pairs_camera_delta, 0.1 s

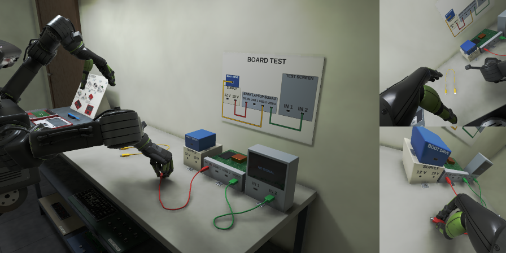R -101 182 1037, 3 92 40, 99 1 -11, 5, tips 15 29 123, 23 48 125, 6 50 124, -10 40 59, -21 38 54. L -342 -157 1008, 0 95 31, -75 21 -63, 96, tips 15 12 123, 21 -106 124, 4 -106 125, -13 -107 122, -28 -104 102. Base. Camera 521, 0 -95 -31

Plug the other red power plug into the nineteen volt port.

R: position x=+1 y=-17 z=-8 rotation rx=+0.0 ry=+4.9 rz=+1.4 grip=-5 thumb thumb_x=+6 thumb_y=+43 thumb_z=-22 index index_x=-7 index_y=-21 index_z=-11 middle middle_x=-2 middle_y=-18 middle_z=-13 ring ring_x=+0 ring_y=+0 ring_z=+0 little little_x=+1 little_y=+0 little_z=+0 | L: position x=+0 y=+0 z=+0 rotation rx=+0.0 ry=+0.0 rz=-0.1
